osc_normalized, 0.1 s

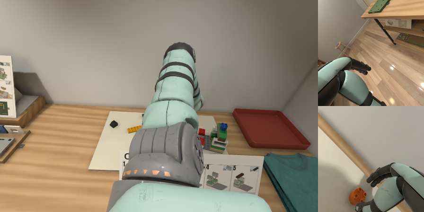R -68 -758 857, 1 0 -100, 10 -100 0, 44, tips 12 11 105, 20 67 106, 5 67 106. L 306 153 921, -5 0 -100, -100 0 5, 81, tips 13 10 103, 18 -89 104, 3 -89 105. Base. Head -84 38. Camera 33 -88 1447, 4 -78 -62, -99 -11 6

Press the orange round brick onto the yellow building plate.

[-0.001, -0.004, -0.044, 0.001, 0.006, 0.000, -0.05, 0.000, 0.017, 0.000, 0.000, -0.010, 0.000, 0.000, -0.010, 0.000, 0.000, 0.000, 0.000, 0.000, 0.000, 0.000, -1.00, 0.000, 0.000, 0.000, 0.000, 0.000, 0.000, 0.000, 0.000, 0.000, 0.000, 0.000, 0.000, 0.000, 0.000]
